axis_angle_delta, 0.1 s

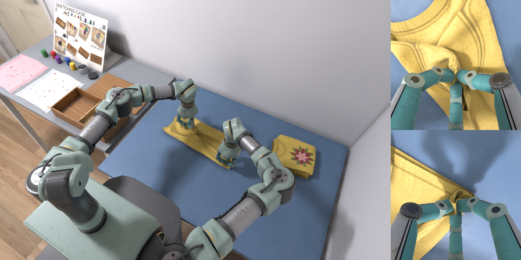R 555 -146 25, 0 0 -100, -100 -1 0, 3, tips 0 -10 143, 8 4 142, -8 4 143. L 632 105 48, 0 0 -100, 100 0 0, 3, tips 0 10 143, 9 -4 142, -8 -4 142. Base. Camera -24 -304 1016, 53 30 -79, 50 -86 1

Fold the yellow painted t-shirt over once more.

right position: -0.4 0.0 0.4; gripper: 1.0; thumb: 0.0 1.7 -1.0; index: -2.3 -1.2 -1.7; middle: 2.2 -1.2 -1.6
left position: -1.4 0.1 1.6; rotation: -0.32 0.95 0.02 0.1; gripper: 0.9; thumb: 0.0 -1.6 -1.0; index: -2.3 1.2 -1.7; middle: 2.2 1.2 -1.7
base: 0.0 0.0 0.0
